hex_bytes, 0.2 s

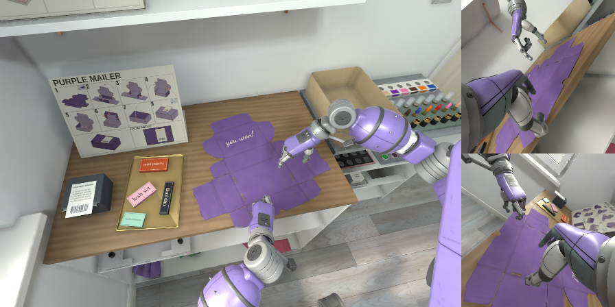R 209 649 414, 0 100 -1, -98 0 -21, 50, tips 15 2 125, 15 90 126, 6 44 75, -10 40 66. L 94 721 259, -10 92 37, -23 34 -91, 29, tips 16 -16 107, 16 -77 107, 6 -44 75, -10 -40 66. Base. Camera 1548, 0 82 57, 100 0 0

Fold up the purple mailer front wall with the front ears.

7108C98FD7EA7FC7027C9800800800800800800800800800800800800800800800800800800B2B800800800800800800800800800800800800800800800
